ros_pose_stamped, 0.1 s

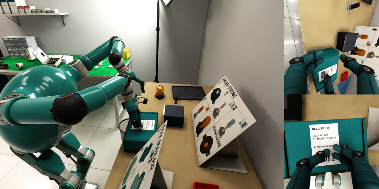R 540 -21 96, 30 -5 -95, 5 -100 7, 5, tips 0 -12 144, 12 11 146, -12 9 144. L 499 167 170, 56 -6 -83, 83 5 55, 39, tips 0 29 146, 12 -28 146, -12 -27 147. Base. Camera 691 -654 615, -18 86 -48, 98 19 -2
right_pose: {position: {x: 0.5398, y: -0.0208, z: 0.0959}, orientation: {x: 0.987, y: 0.028, z: 0.152, w: 0.029}}
right_gripper: {position: 0.0054}
right_thumb: {thumb_x: 0.0000, thumb_y: -0.0124, thumb_z: 0.1439}
right_index: {index_x: 0.0115, index_y: 0.0111, index_z: 0.1456}
right_middle: {middle_x: -0.0115, middle_y: 0.0091, middle_z: 0.1441}
left_pose: {position: {x: 0.4985, y: 0.1668, z: 0.1700}, orientation: {x: 0.667, y: 0.685, z: 0.179, w: 0.231}}
left_gripper: {position: 0.0393}
left_thumb: {thumb_x: 0.0000, thumb_y: 0.0288, thumb_z: 0.1457}
left_index: {index_x: 0.0115, index_y: -0.0277, index_z: 0.1465}
left_middle: {middle_x: -0.0115, middle_y: -0.0274, middle_z: 0.1470}
base: {forward: 0.0000, left: 0.0000, turn_left: 0.000}

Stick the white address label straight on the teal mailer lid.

right_pose: {position: {x: 0.5226, y: -0.0206, z: 0.0929}, orientation: {x: 0.988, y: 0.032, z: 0.146, w: 0.022}}
right_gripper: {position: 0.0074}
right_thumb: {thumb_x: 0.0000, thumb_y: -0.0134, thumb_z: 0.1439}
right_index: {index_x: 0.0115, index_y: 0.0121, index_z: 0.1456}
right_middle: {middle_x: -0.0115, middle_y: 0.0121, middle_z: 0.1451}
left_pose: {position: {x: 0.4988, y: 0.1666, z: 0.1697}, orientation: {x: 0.667, y: 0.685, z: 0.181, w: 0.231}}
left_thumb: {thumb_x: 0.0000, thumb_y: 0.0289, thumb_z: 0.1457}
left_index: {index_x: 0.0115, index_y: -0.0279, index_z: 0.1472}
left_middle: {middle_x: -0.0115, middle_y: -0.0275, middle_z: 0.1469}
base: {forward: 0.0000, left: 0.0001, turn_left: 0.000}
